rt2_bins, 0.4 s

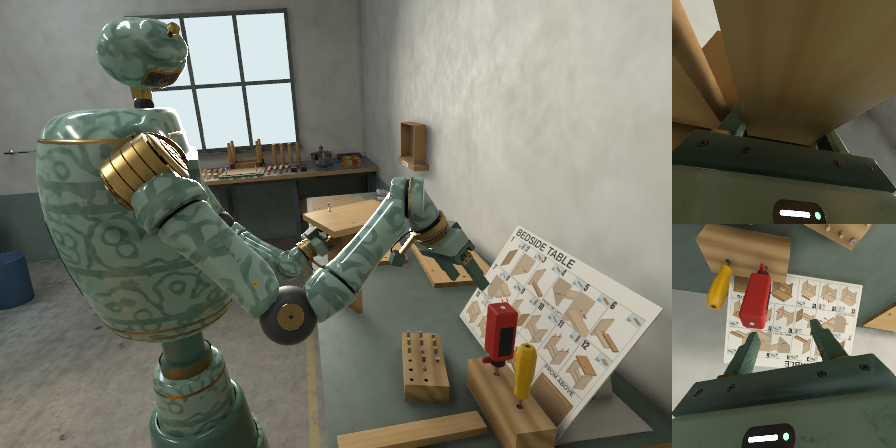R 569 -355 1086, 54 -13 -83, -5 98 -19, 70. L 494 149 1069, 87 13 48, -15 99 0, 76. Base. Camera 116 -896 1443, 31 89 -32, 93 -35 -7

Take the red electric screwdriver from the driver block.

0 125 94 119 161 136 73 92 128 128 128 128 128 128 103 128 128 128
